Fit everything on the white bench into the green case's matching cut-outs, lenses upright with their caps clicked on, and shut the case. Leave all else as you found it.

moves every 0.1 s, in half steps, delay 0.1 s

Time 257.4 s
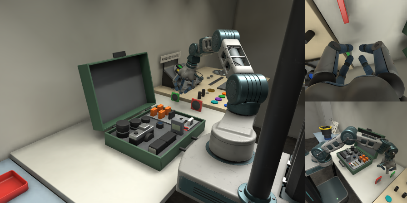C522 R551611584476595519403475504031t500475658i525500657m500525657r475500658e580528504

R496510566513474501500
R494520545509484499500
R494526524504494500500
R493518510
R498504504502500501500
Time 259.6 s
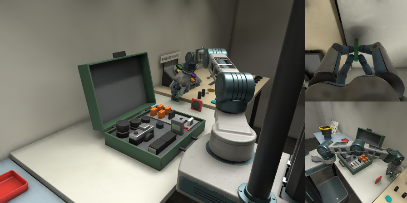C522 R547625599473594522404476485020t500481658i521500658m500521658r480500658e575550516

Rt500510495i486500493m500484492r514500492
R498498499t500510495i486500493r514500492
R498486499t500509496
R499472497
R500460485498506499500e508468486
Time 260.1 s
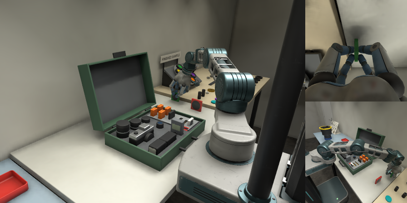C522 R546624599473594522404476485017t500483657i519500657m500519657r482500657e575549516

R501454468496514498500r513500494
R498452447494522500500
R496456433494528498500
R495464424493532497500
R496472418493536497500
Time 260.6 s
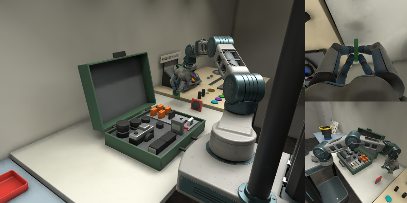C522 R546613589477595523403477501017t500483657i519500657m500519657r482500657e577533507

R496480418493536495500
R496484418495536496500
R497488419495536496500
R497490419495536496500
R495494420494534498500
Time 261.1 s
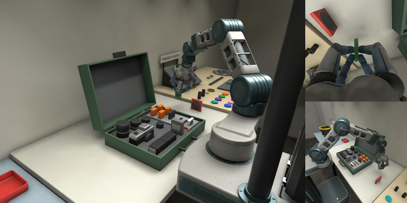C522 R546607567488596525408480534017t500483657i519500657m500519657r482500657e576515489

R495496420496536498500
R496498418499536497500e499476445
R495498420500536496500t500508496i487501493m501485492r513501493
R496498418499536497500
R493498419499536497500
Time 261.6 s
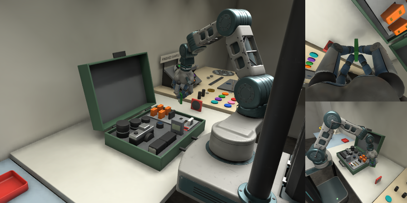C522 R545606545498596526424482563017t500483657i519500656m500519657r482500657e576507474

R495498420502534496500
R495496420502534496500
R495496420503536499500
R495496420503536499500
R496494418503536497500
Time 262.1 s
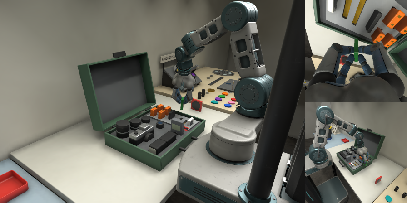C522 R544605521509596527451480585017t500483657i519500656m500519657r482500657e576500459

R495492420503534497500
R494494426505532498500
R497500436505530498500
R498512449503522497500
R498524464503516499500
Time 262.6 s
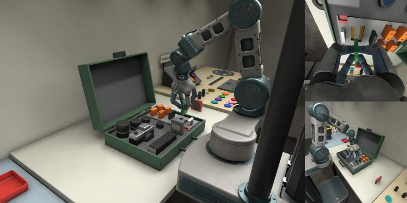C522 R544604503518594528476477594017t500483657i519500656m500519657r482500657e577498453

R499528482
R500526494i487501494m501485493r513501494
R500516500
R500506500
Ri487501493m501485492r513501493
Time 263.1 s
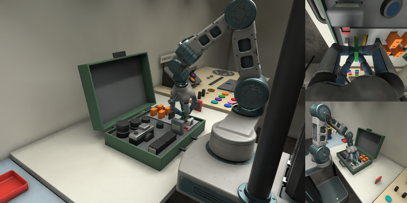C522 R544610498521594528482475595017t500483657i519500656m500519657r482500657e573499453

Ri487501494m501485492r513501494
Ri487501494m501485492r513501494
R498502499i487501494m501485493r513501494
R498504499i487501493m501485492r513501493
R498506499i487501493m501485492r513501493
R500508500i487501493m501485492r513501493
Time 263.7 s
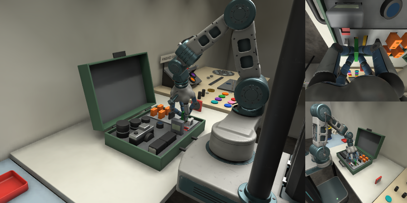C522 R543610498521594528482476595017t500483657i519500656m500519657r482500657e572499453

R500510500i487501494m501485492r513501494
R500510500i487501494m501485492r513501494
R500510500i487501494m501485492r513501494
R500510500t500507497i487501494m501485492r513501493
R500500500i487501494m501485492r513501493
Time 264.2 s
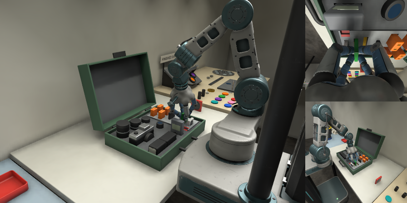C522 R543613498520594528482475595016t500483656i519500656m500519657r482500657e571500454

Ri488501494m501485492r513501493
Ri487502494m501485492r513502493
Ri487502494m501485492r513502493
Ri487502494m501485492r513502493
Ri487502494m501485492r513502493
Ri487502494m501485492r513502493
R500504500i487502494m501485492r513502493
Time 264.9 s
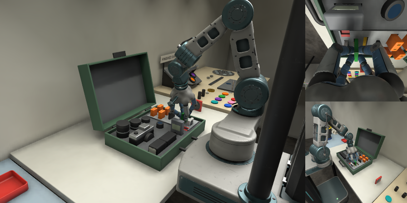C522 R543612498520594528482476595017t500483657i519500656m500518657r482500657e571500454

R500508500i487502494m501485492r513502493
R500510500i488502494m501485492r513502493
R500514500i488502494m501485492r513502493
R500500500i488502494m501485492r513502493
Rt500508496m500486493r514500493
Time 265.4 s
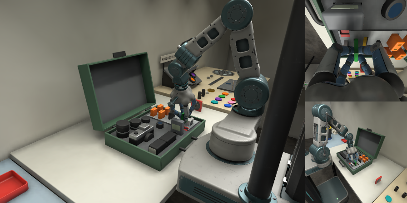C522 R543613498520594528483475595016t500483656i518500656m500518657r482500657e571500454

hold
hold
hold
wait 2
R501498498
R501494498
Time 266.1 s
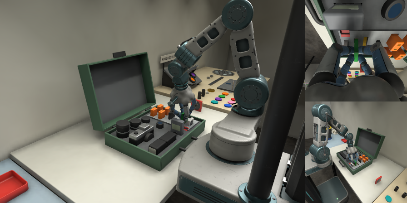C522 R543613498520594528482476595016t500483656i519500656m500518657r482500656e571500454

R500494500
R500496500501498498500
R502502501
R501506498
R501510498
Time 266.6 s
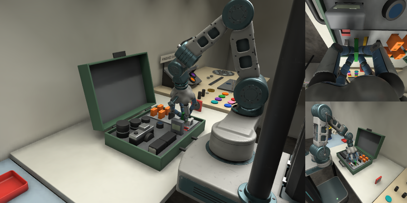C522 R544612498521594528481475595016t500483656i519500656m500518657r482500656e571500454

R500510500
R500500500
hold
hold
hold
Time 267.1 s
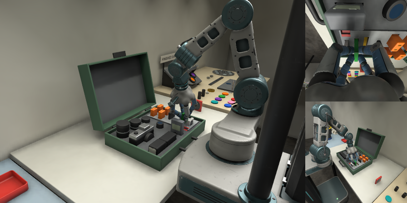C522 R544613498521594528481475595016t500483656i519500656m500518657r482500656e571500454

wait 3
R500504500
R500506500
R500510500
R500512500
R499514497
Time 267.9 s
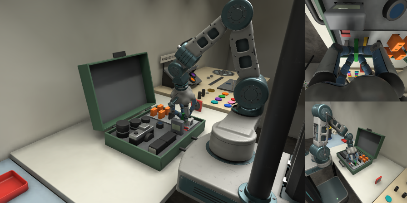C522 R544613498521594528482475595016t500483656i518500655m500518657r482500656e571500454

R498500499
hold
R500502500
hold
hold
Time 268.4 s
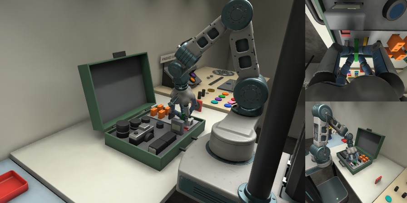C522 R544613498521594528481476595016t500483656i519500656m500518657r482500656e571500454

hold
R501498498
R501494498
R500494500502500501500
hold
hold
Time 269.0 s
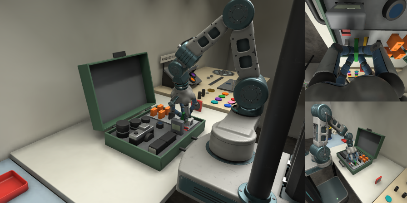C522 R544612498521594529481475595016t500483656i519500656m500518657r482500656e572500454

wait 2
R499498502
R501500503
R502506501
R500510500
R500510500
R500510500
